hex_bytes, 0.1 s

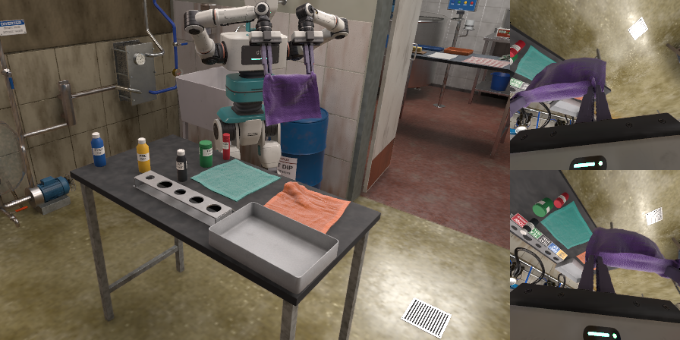R 67 403 1708, 12 87 -48, 97 0 23, 6. L 248 403 1751, 11 87 -49, 97 0 23, 5. Base. Camera 791, 1 45 89, 100 -3 0

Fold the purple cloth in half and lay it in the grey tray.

800800800800800800F23800800800800800800F6F84F7FF817
